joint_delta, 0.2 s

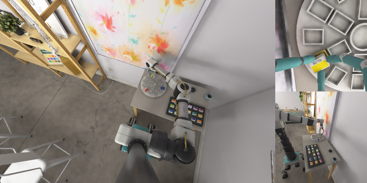R joints 74 3 -93 58 78 -79 -88, 668 51 42, 0 0 -100, -82 58 0, 25, tips 0 -20 199, 15 9 199, -16 9 199. Torso joints 430. Base. Camera 38 14 1129, 34 11 -93, 31 -95 0

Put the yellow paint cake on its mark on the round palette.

R499495489488507510495485t500510497i488494496m513492495 T499 B500500500
